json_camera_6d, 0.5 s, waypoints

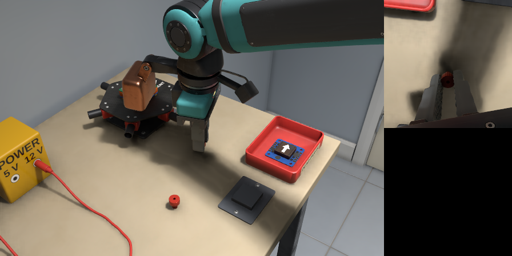R 16 22 744, 3 77 64, -29 62 -73, 16. Camera 1329, -2 -77 -64
{"arm": {"position": [0.016, 0.022, 0.744], "rotation": [0.958, 0.162, -0.236, -0.285, 0.616, -0.734], "gripper": 0.016}}

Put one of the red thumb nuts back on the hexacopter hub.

{"arm": {"position": [-0.034, -0.076, 0.710], "rotation": [0.985, 0.091, -0.149, -0.173, 0.633, -0.754], "gripper": 0.012}}
